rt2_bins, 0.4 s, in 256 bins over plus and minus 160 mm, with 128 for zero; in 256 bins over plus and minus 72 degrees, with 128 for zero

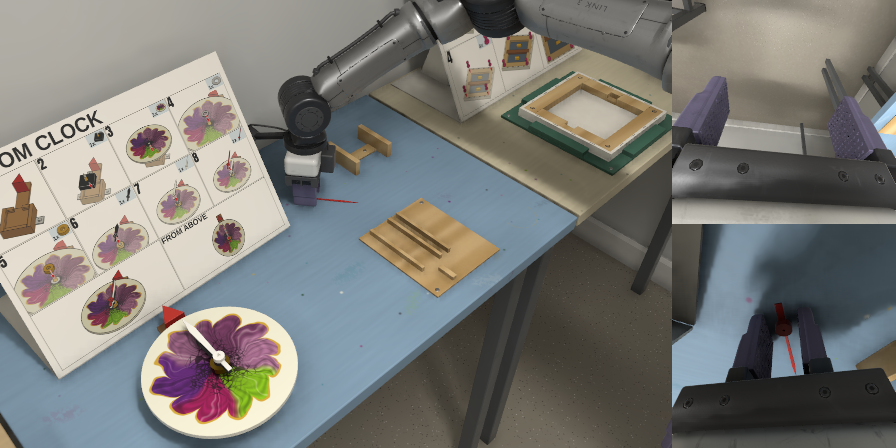R 293 -766 15, 0 0 -100, -77 -64 0, 27. L 447 -40 263, 0 0 -100, 0 -100 0, 94. Base. Camera 880 -57 798, -50 -54 -68, -74 68 1

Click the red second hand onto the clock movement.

0 128 128 126 128 128 128 255 128 128 128 128 128 128 0 128 128 128
